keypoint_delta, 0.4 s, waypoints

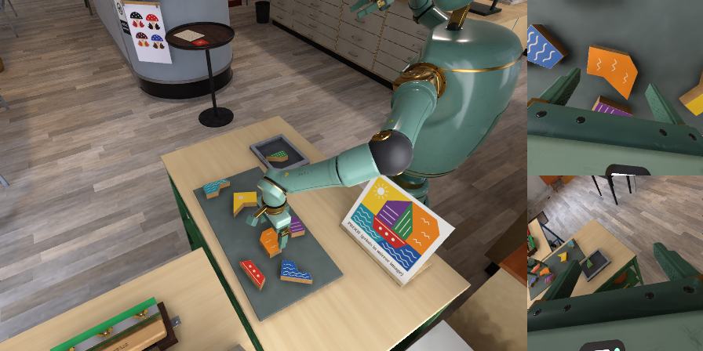R 353 369 1275, -87 50 -6, 0 12 99, 110. L 21 782 556, -2 100 1, -51 -2 86, 100. Base. Camera 849, -1 70 72, 100 1 0

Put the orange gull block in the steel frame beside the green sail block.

R500500501 L497501492504501502504501501 B500500500
